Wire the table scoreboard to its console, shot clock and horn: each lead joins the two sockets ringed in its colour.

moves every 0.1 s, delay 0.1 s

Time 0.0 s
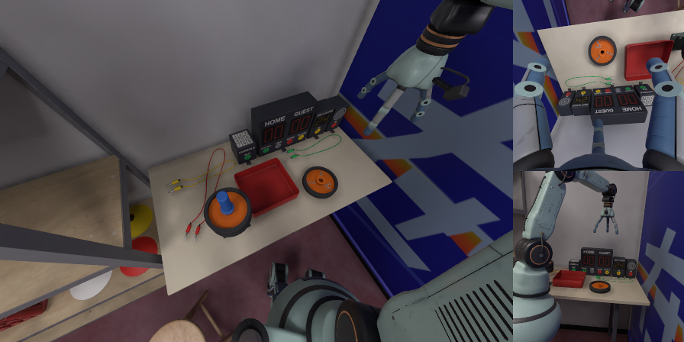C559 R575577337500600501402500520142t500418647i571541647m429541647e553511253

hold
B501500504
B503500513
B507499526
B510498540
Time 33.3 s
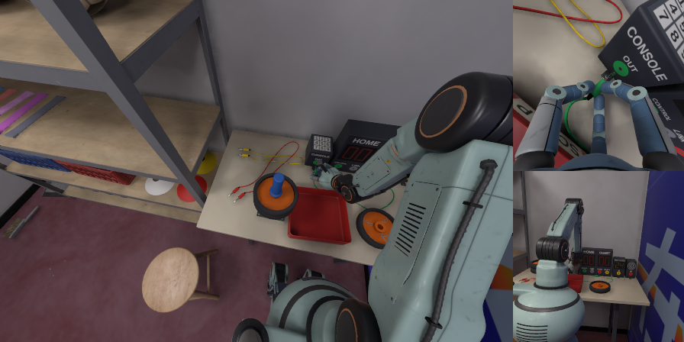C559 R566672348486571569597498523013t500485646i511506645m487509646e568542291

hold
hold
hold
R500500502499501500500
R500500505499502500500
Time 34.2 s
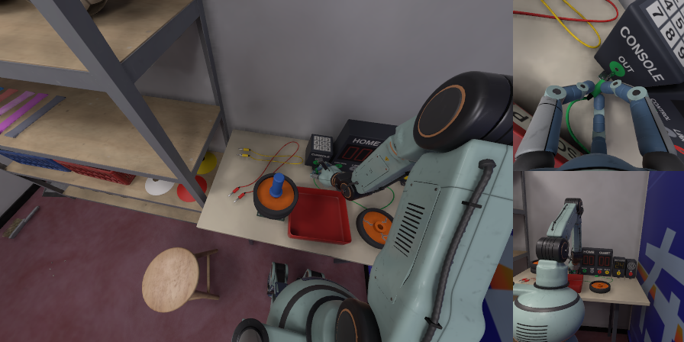C559 R566672351487572568598499519013t500485646i510506645m487509646e567541291

R501500505
R501500506
R501500505
R501500504
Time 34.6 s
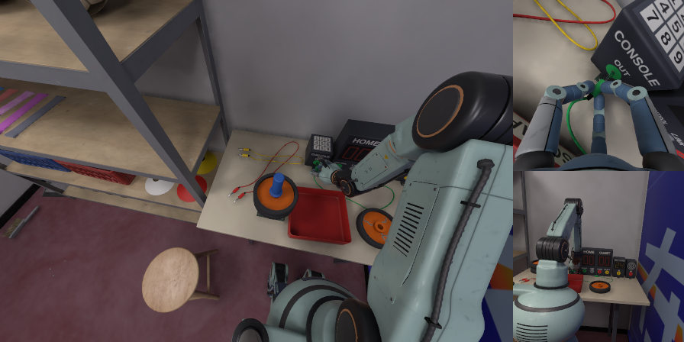C559 R567671353488573567598499519013t500485646i510506645m487509646e567542291

R501500504
hold
R500500501
R500500501
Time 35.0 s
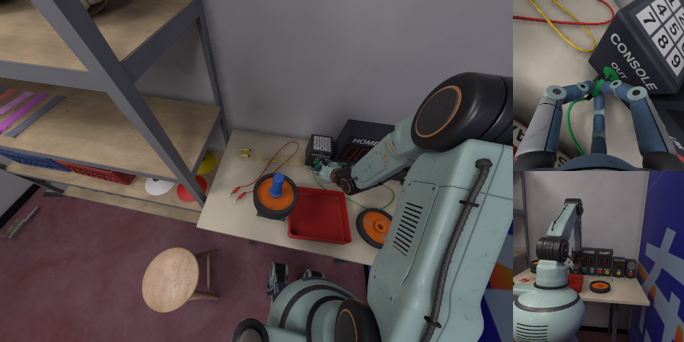C559 R567671355488573567598499519013t500485646i510506645m487509646e567542292

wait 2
R499503501m501498499
R498507501t500501500m501499500
R497508500t500499500i501501500m499501500
R497507498501501500500t500496500i503502500m497502500
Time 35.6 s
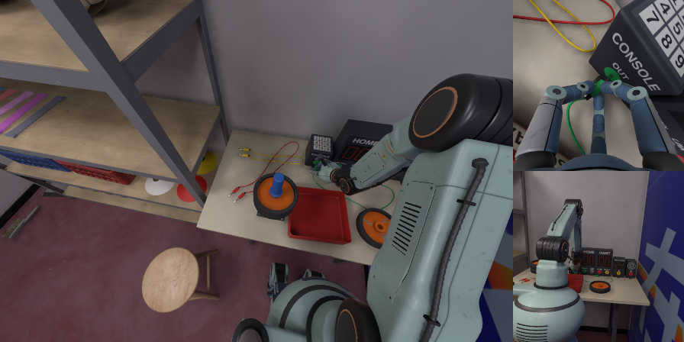C559 R567673355488573568598499519013t500485646i510506645m486508646e567543293

R495509496503501500500t500494500i504502500m495503500
R495509494504502499500
R496509493505502499500t500498500
R497507494505502499500
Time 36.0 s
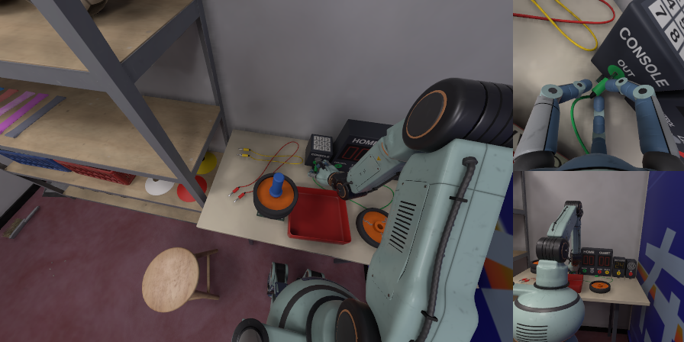C559 R566674353490569571599498516026t500480646i519511646m483511646e567545295

R498505495i494496499
R499502497501501500500i491495498
Ri490494497
Ri489494496
